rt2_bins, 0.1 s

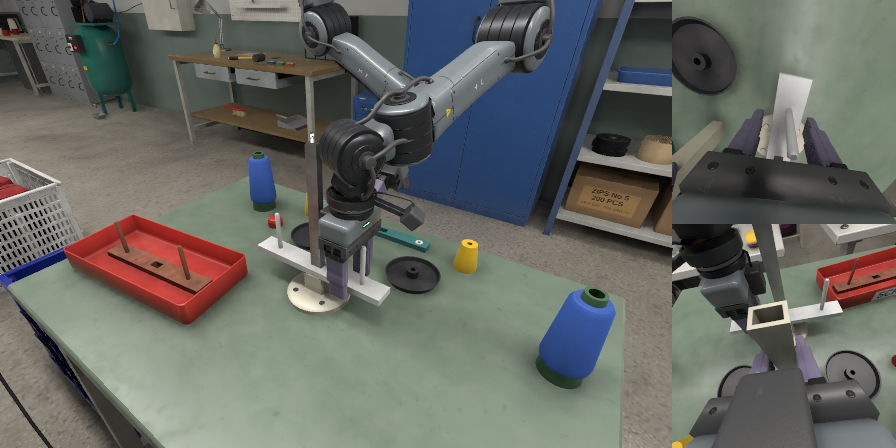R 314 48 859, 85 -13 -52, -15 -99 0, 32. L 430 93 802, 0 0 -100, 99 -16 0, 57. Base. Camera 832 270 1171, -76 -38 -52, -45 90 -1

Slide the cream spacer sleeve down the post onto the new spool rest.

0 130 128 128 128 128 128 194 130 128 128 128 128 128 102 126 128 128
